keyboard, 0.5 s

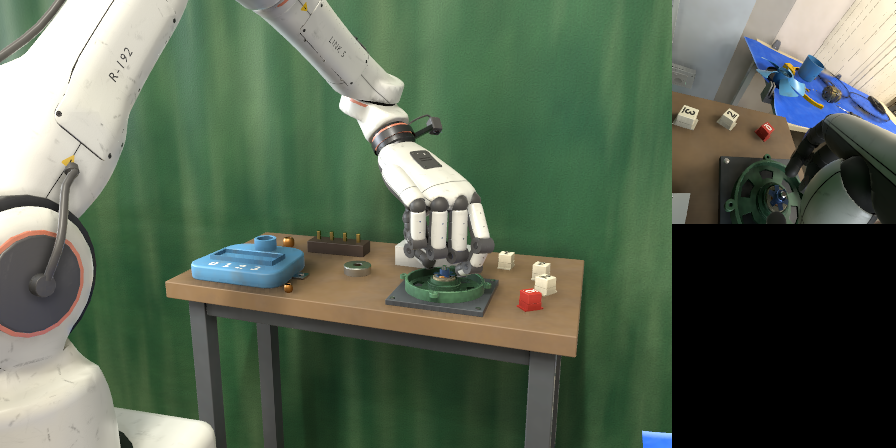R 150 280 825, 3 100 -3, 53 -4 -85, 29, tips 23 31 158, 24 101 157, 9 62 104, -14 57 92, -30 54 81. Camera 315, -1 24 97, 100 3 0

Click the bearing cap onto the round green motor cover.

> a5 r12 w4 i1 l1 thumb 0 1 -1 middle 0 0 1 ring 0 0 1 little 0 1 4
